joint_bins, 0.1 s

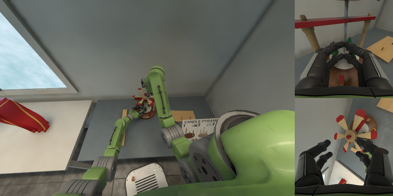R joints -2 -4 56 87 51 -136 -131, 584 -176 351, 52 2 -85, -85 -8 -52, 66, tips 19 -41 146, 18 41 146, -18 41 147, -18 -41 146. L joints -19 12 7 52 108 -41 -7, 601 -138 108, 56 -80 -20, -82 -57 0, 0, tips 18 6 146, 18 -6 146, -18 -6 146, -18 7 146. Torso joints 818. Base. Camera 105 -24 860, 60 -20 -78, -31 -95 0

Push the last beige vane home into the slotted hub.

128 150 129 88 142 110 134 130 128 128 128 128 128 128 128 128 128 128 128 128 128 128 128 128 128 128 128 0 128 128 128 128 126 129 128 128 128 128 128 128 128 128 128 128
